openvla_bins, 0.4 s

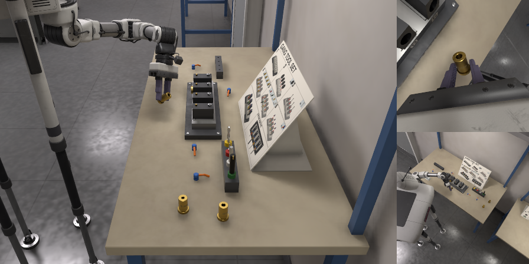R -132 -128 1333, -6 99 8, -58 3 -81, 31. Base. Camera 1610, 0 -82 -57

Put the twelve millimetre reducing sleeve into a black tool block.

152 137 99 192 55 148 3 128 128 128
